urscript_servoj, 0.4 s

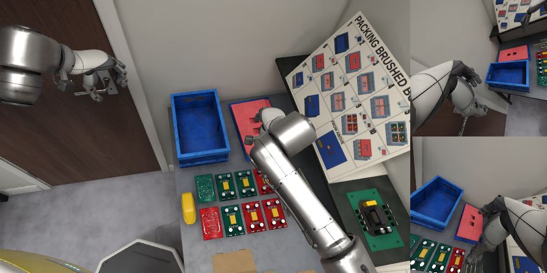R joints 23 72 -22 126 55 -69 37, 584 -371 1105, 0 0 -100, 97 23 0, 104, tips 9 -10 133, 25 112 135, 7 113 135, -11 113 131. L joints 68 48 -50 136 58 -94 67, 548 61 1229, 0 1 -100, -91 42 1, 58, tips 13 -14 134, 25 -88 136, 6 -87 135, -11 -88 131. Torso joints 856. Base. Camera 187 -297 1766, 47 12 -88, 25 -97 0
servoj([0.3959, 1.2528, -0.3911, 2.1943, 0.9683, -1.2023, 0.6515]) # right
rq_move(0) # right
set_thumb([0.009, -0.010, 0.133]) # right
set_index([0.025, 0.112, 0.135]) # right
set_middle([0.007, 0.113, 0.135]) # right
set_ring([-0.011, 0.113, 0.131]) # right
servoj([1.1869, 0.8390, -0.8656, 2.3651, 1.0193, -1.6391, 1.1768]) # left
rq_move(113) # left
set_thumb([0.013, -0.014, 0.134]) # left
set_index([0.025, -0.088, 0.136]) # left
set_middle([0.006, -0.087, 0.135]) # left
set_ring([-0.011, -0.088, 0.131]) # left
set_torso([0.856])
set_base([0.000, 0.000, 0.0000])

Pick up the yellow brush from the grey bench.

servoj([0.2472, 1.1960, -0.4393, 2.0788, 0.8890, -0.9958, 0.4723]) # right
servoj([1.0799, 0.6851, -1.0084, 2.3888, 0.8112, -1.5822, 1.1136]) # left
rq_move(118) # left
set_thumb([0.013, -0.015, 0.134]) # left
set_index([0.025, -0.087, 0.135]) # left
set_torso([0.855])
set_base([0.000, 0.000, -0.0002])
